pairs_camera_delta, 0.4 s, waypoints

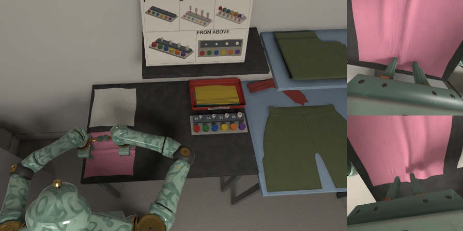R -232 178 1206, 0 46 89, -5 -89 46, 27. L -425 192 1225, 1 46 89, 5 88 -46, 41. Base. Camera 1197, 0 -46 -89

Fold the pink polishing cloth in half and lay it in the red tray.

R: position x=+0 y=+0 z=+0 | L: position x=+0 y=+3 z=+6
